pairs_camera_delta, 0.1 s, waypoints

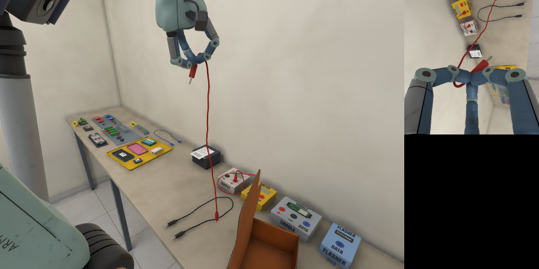R -15 -159 440, 23 59 77, -97 11 21, 1, tips 0 -9 132, 5 3 129, -9 6 132. Base. Camera 629, 1 -90 -43

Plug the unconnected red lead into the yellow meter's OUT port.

position x=-22 y=-24 z=+58 rotation rx=+7.6 ry=-9.1 rz=-6.0 grip=-1 thumb thumb_x=+0 thumb_y=+5 thumb_z=-3 index index_x=-2 index_y=-2 index_z=-1 middle middle_x=+6 middle_y=-4 middle_z=-5 | base forward=+0 left=+0 turn_left=+0.0
